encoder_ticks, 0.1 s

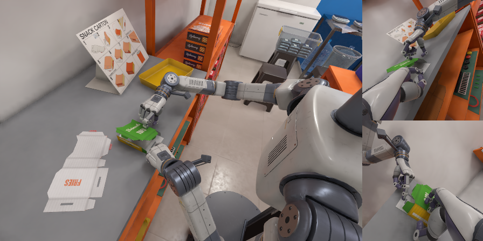R joints 52 27 -52 82 114 -61 -64, 553 12 28, -3 55 -84, -3 84 55, 29, tips 16 16 107, 16 77 107, 6 44 74, -10 40 66, -21 39 60. L joints 4 11 -12 137 22 -85 -5, 445 102 -9, 22 -14 -97, -82 50 -26, 0, tips 33 -78 95, 28 -110 121, 6 -41 64, -10 -37 59, -22 -37 54. Torso joints 562. Base. Camera 282 397 579, 24 -65 -72, -88 -45 11
2645,2361,1460,2976,3344,1356,1322,29,16,16,107,16,77,107,6,44,74,-10,40,66,-21,39,60,2091,2170,1907,3607,2303,1075,1993,0,33,-78,95,28,-110,121,6,-41,64,-10,-37,59,-22,-37,54,562,0,0,2048

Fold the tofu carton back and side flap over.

2689,2344,1420,2980,3304,1365,1382,29,16,16,107,16,78,107,6,44,74,-10,40,65,-21,39,60,2099,2170,1900,3596,2296,1057,1995,0,33,-78,95,28,-99,124,6,-41,64,-10,-37,59,-22,-37,55,561,0,0,2048
